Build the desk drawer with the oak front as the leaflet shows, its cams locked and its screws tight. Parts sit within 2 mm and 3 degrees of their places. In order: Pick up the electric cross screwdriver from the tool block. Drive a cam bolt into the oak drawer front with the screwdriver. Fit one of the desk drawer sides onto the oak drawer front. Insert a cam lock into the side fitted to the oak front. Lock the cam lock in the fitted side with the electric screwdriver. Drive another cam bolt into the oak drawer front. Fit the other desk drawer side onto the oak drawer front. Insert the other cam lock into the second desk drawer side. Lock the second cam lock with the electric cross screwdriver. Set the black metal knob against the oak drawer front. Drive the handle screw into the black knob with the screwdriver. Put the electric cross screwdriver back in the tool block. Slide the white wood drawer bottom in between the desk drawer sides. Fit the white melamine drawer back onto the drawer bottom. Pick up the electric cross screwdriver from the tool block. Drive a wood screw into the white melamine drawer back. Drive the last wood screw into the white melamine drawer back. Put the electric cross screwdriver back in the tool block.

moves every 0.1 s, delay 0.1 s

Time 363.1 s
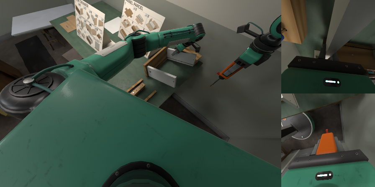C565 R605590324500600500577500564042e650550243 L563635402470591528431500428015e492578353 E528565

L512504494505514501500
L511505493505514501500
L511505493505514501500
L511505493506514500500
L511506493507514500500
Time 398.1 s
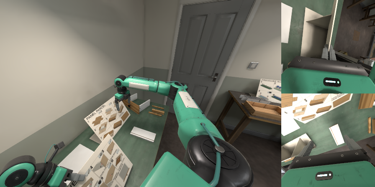C530 R464615397500600500556500583108e554567373 L435631291557580519581450469003e382632201 E454530

R462514452499473500500e466507502 L480499450
R462514454500472500500e463504501 L480499451
R462515456500473500500 L480499451
R460518459500473500500 L480499451
R459522461500472500500 L480499451
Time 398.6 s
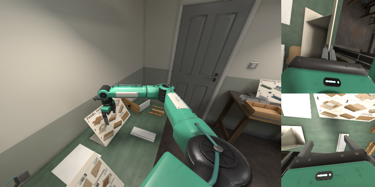C530 R446622375500600500515500599108e537570374 L426631268557580519581450469003e378627172 E454530

R459525465500473500500 L481500451499501500500
R458528469500474501500e454512489 L481500452e504471443
R458530472500475501500e453512486 L481499452e507465443
R458530474500476501500e452514483 L481500452
R458532474500477500500 L482501453
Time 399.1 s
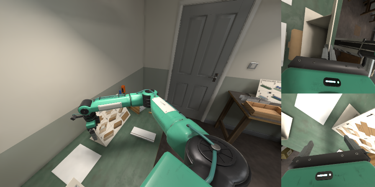C530 R420638355500600500460500592108e512577370 L414632239558580519580449468003e380612139 E454530

R457532475500478500500 L486501462
R457532476500480501500 L490500473
R458533477500483501500 L495500486
R460533478501486501500 L499499495
R466540482501491501500e462519465
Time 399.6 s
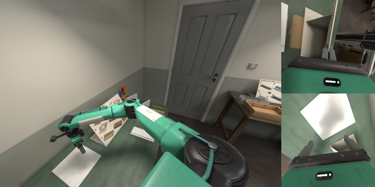C530 R397656341501600500428501570108e487587357 L406633222557580518581450469003e383587119 E454530

R476545488500495501500e471520468
R489541495
R499531501
R503516503 L503498500
R503505502
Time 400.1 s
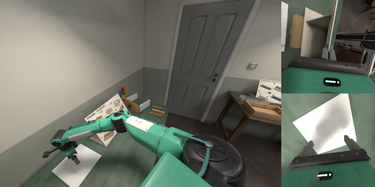C530 R385677335501600500422501562108e475596343 L406633222557580518581450469003e383587119 E454530

hold
hold
hold
hold
R502499501 L502498500
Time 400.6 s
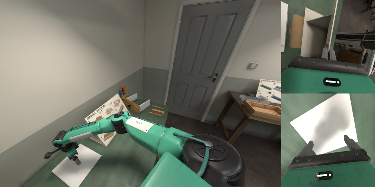C530 R386678336500600500422500562108e475597343 L406633222557580518581450469003e383587119 E454530

R503499502 L503499501
hold
L502498500
R502499500
hold
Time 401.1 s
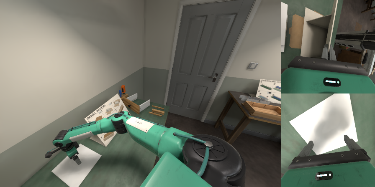C530 R386678336500600500422500562108e476597343 L407633222557580518581450469003e383588120 E454530

R502501501
R505511507
R507522513
R508525515
R507523512
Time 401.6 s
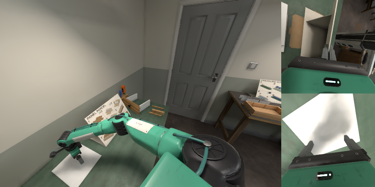C530 R387683339500600500422500562108e476600342 L407633222557580518581450469003e383588120 E454530

R505519508
R504515503
R502506501
R501501500
R501499500
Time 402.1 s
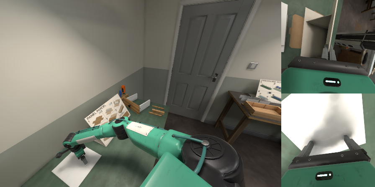C530 R389693343500600500422500563108e476605339 L407633222557580518581450469003e383588120 E454530

hold
hold
R502501500
R502503500
R502504499
R502504499
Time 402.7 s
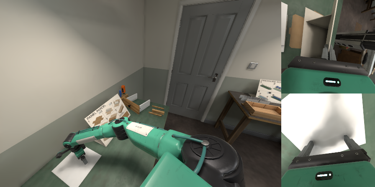C530 R389693343500600500422500563108e476605339 L407633223557580518581450469003e383588120 E454530

hold
hold
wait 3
R507504497501503500500
R515504493501508500500
R522504490500512500500
